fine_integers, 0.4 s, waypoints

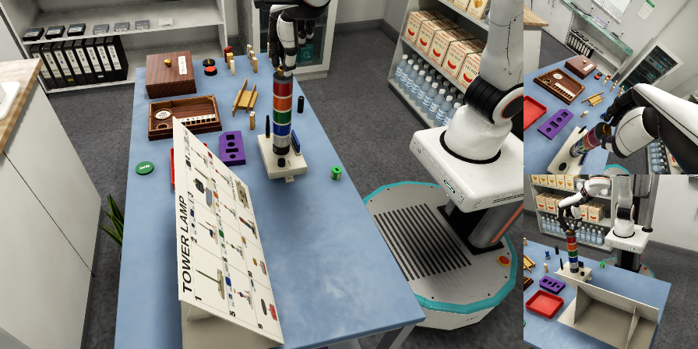R 631 -101 301, 2 -6 -100, -1 -100 6, 29, tips 21 41 177, 34 91 178, 9 91 178, -14 57 94, -30 56 84. Base. Camera 862 634 710, -16 -68 -71, -97 24 -2
63074,-10054,30125,30822,-110,256,2886,2121,4117,17657,3369,9133,17815,883,9133,17761,-1376,5718,9356,-3015,5561,8448,0,0,0

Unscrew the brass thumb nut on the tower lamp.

63174,-9976,29991,30456,-4569,-66,2886,2136,4112,17655,3359,9091,17828,889,9060,17727,-1380,5724,9345,-2980,5534,8507,-17,25,3
